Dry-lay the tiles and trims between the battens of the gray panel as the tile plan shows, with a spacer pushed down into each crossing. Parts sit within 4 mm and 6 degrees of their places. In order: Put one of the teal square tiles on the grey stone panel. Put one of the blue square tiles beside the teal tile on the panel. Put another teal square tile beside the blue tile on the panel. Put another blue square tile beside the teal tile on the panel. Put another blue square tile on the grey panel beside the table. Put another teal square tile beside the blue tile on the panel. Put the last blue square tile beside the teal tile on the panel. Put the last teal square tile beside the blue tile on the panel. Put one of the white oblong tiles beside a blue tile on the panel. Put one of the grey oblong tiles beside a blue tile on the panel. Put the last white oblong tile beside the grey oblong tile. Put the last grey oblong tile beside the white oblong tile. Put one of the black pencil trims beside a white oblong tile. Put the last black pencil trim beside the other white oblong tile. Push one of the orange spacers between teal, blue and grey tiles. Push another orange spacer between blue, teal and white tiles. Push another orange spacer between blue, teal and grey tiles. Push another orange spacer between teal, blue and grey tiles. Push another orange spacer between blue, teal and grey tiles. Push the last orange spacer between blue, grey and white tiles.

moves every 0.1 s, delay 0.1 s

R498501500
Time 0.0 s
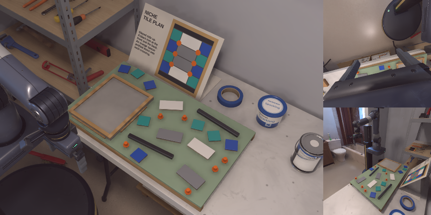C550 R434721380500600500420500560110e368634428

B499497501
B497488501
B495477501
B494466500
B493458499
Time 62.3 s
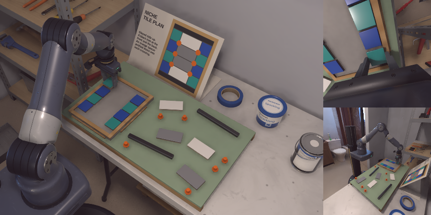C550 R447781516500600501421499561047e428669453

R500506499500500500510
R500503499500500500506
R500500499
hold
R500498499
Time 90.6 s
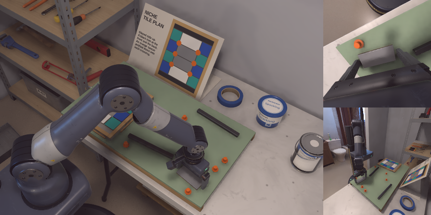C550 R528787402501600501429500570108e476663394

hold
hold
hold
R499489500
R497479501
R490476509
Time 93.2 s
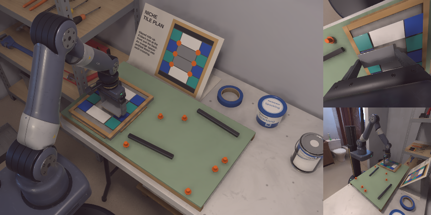C550 R452776477501600500422500562098e431649431

R483512518
R492508509501499501500
hold
R500499499500500500500
hold
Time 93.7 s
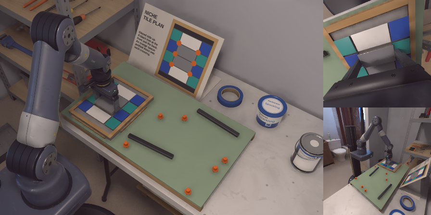C550 R446780484500600501421499561098e428653438

hold
hold
hold
R501499499
R502499498
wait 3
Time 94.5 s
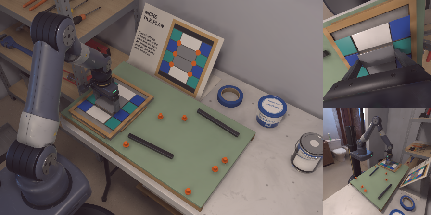C550 R446780483500600501421500561098e428653438

R499502499
R499505499
R500506499
R500504499500500500510
R500502499500500500505
hold
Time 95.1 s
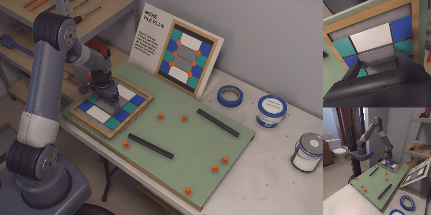C550 R446783483500600500421500561103e429655439

hold
R500498499
R500491499
R501484499500501500460
R504482495500505500460
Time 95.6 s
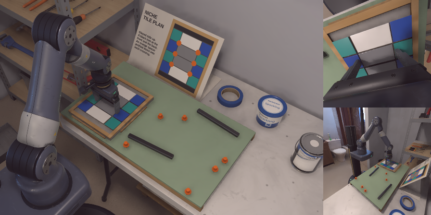C550 R446781484500600501421500561103e429654439

R509484490501509500460
R513486484500514500460
R517488481500517500460
R521491478500518500462
R523493475500519500500
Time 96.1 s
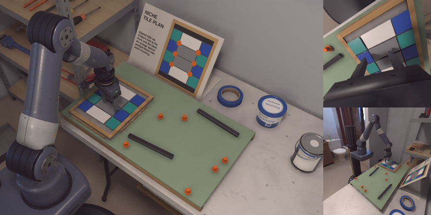C550 R452773478500600501435500576059e430648431

R522494475500519500500
R522496476500518500500
R523497475500519500500
R523499475500519500500
R523500475499518500500
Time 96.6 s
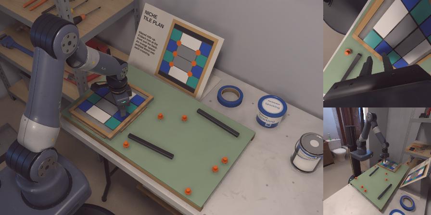C550 R464771464500600501466499594030e435645422

R523501475499518500500
R523502475500519500500
R523503475500519500500
R522504475500518500500
R522506476500518499500
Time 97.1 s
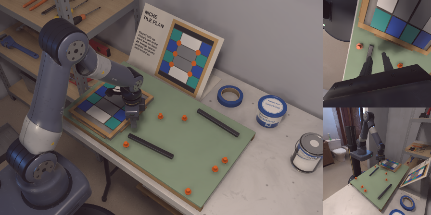C550 R477772451500600501501499600030e442645416

R521508477499519499500
R520509478499519500500
R517511481500518500500
R513512485500517500500
R510512489500515499500
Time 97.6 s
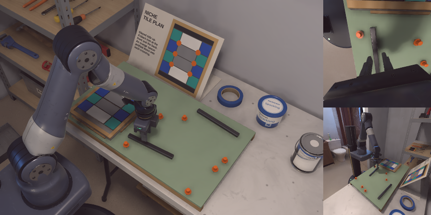C550 R488776439500600501536499593030e450648413

R506511493500511499500
R502506496500506500500
hold
R500500500
R500500500
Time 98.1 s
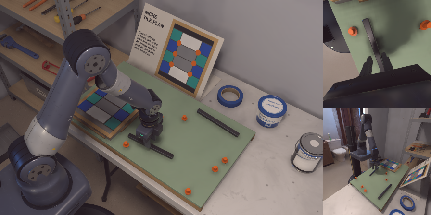C550 R491781436500600501552499586030e455650413

hold
hold
hold
R499499500
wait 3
R499508499
R499515499
R500514500
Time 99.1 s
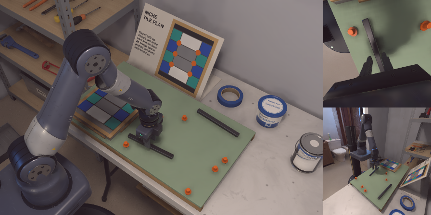C550 R491783435500600500552500586030e457652414

R500508500
R500503500
hold
hold
R499500499500500500479
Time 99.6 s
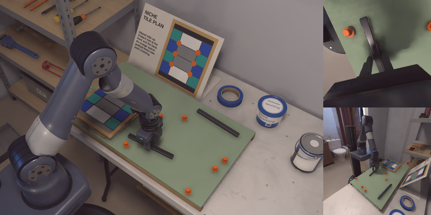C550 R491787436500600501552499586030e458654415

hold
hold
hold
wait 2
R500490500
R499480501
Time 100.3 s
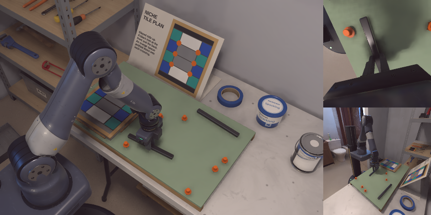C550 R491787436500600501552499586017e458654415

R491474505500501500500
R480474510
R468478516500502500500
R459483521500502500500
R454488523500502500500
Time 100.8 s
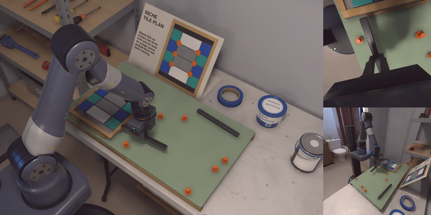C550 R483775440500600500553499585017e446646413

R454493523500503500500
R453496524
R453499524501502501500
R452502524501503501500
R454505524
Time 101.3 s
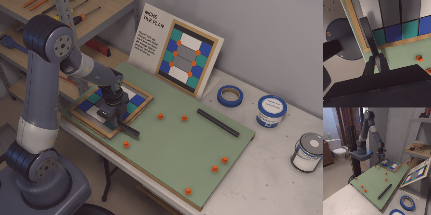C550 R457772453501600500557499582017e431642417

R456509522500502501500
R460512520500503501500
R470515516
R480515511501501501500
R490510505
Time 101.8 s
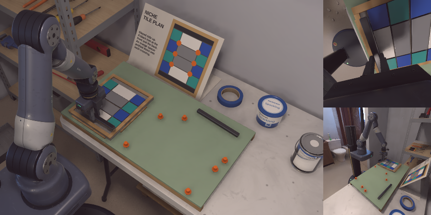C550 R435777465500600500560500580017e422645427

hold
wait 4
R501499499
hold
hold
hold
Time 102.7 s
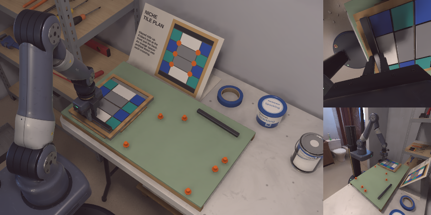C550 R433780466500600501561500579017e422646430

R501502500
R501506500
R501507499
R500507499500500500510
R500504499500500500506
hold
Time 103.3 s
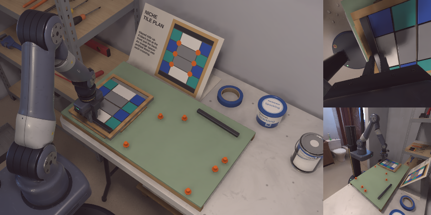C550 R433783466500600500561500579025e423648433

hold
R500498499
R500492499
R503485499500500500507
R514482499
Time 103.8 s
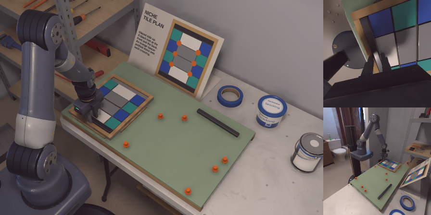C550 R433782466500600501561500579023e422647432

R528482499
R540485498500501500500
R548488498
R551492498500501499500
R552494498
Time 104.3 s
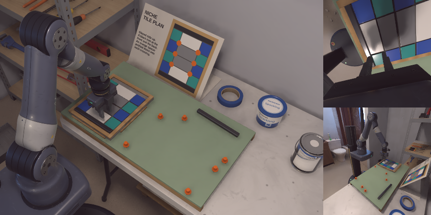C550 R450773466499600501561500579030e429645424

R553496498500501500500
R552497498
R552497499
R553498499500501499500
R553499498
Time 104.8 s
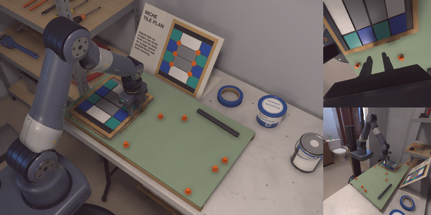C550 R478771465499600501562500578030e443649423

R553500498
R552501498500501499500
R552501498
R552501499
R551502499500501500500
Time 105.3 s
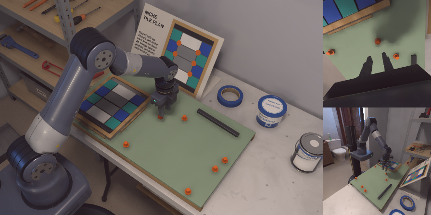C550 R508771465500600501564500577030e458659424

R551504498
R552505498500501499500
R552506498
R550507498
R548510499500501499500
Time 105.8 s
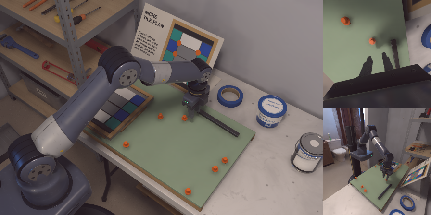C550 R537773464500600500565500576030e474676425

R544512499
R535513499
R524512499501501499500
R512507500
R503502499
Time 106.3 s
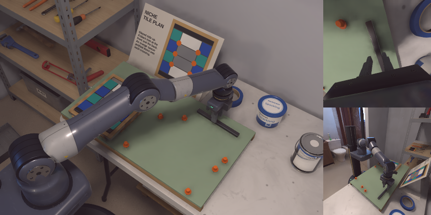C550 R558780463500600500566500575030e486702425

hold
hold
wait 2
R499499500
R498499500
hold
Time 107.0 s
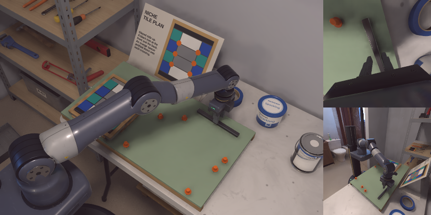C550 R559780463501600501566499575030e486703425

hold
hold
R499506500
R500513500
R500513499
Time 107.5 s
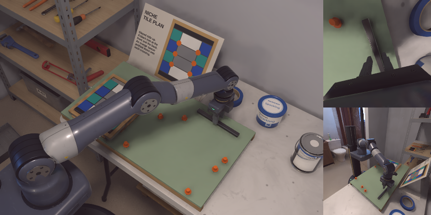C550 R559783464500600501566499575030e486703425

R499508499500500500500
R499504499
hold
hold
R499499500500500500479
R499499500
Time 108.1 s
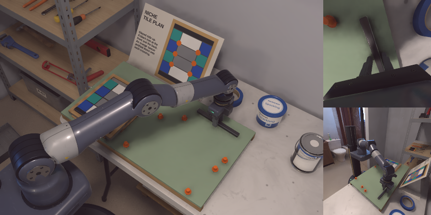C550 R559786463500600500566500575030e487706425

hold
hold
hold
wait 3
R500489499
R498479500
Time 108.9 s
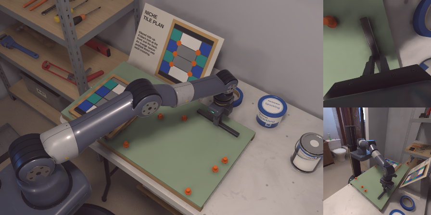C550 R559786464500600500566500575017e486706426

R488475505
R476477512
R465480518500499500500
R457484521
R454488523500499500500
